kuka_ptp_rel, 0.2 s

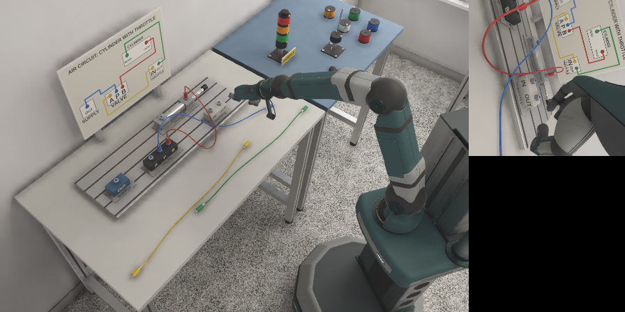R joints 59 21 102 6 -35, 378 -544 971, -14 -43 -89, 85 -52 12, 15, tips 17 26 106, 17 68 108, 7 43 74. Torso joints 528. Base. Camera 748 518 2095, -18 -59 -79, -96 29 0

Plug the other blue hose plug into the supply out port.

PTP_REL {A1 4.87, A2 1.56, A3 -2.35, A4 4.69, A5 4.76}
GRIP(14.9)
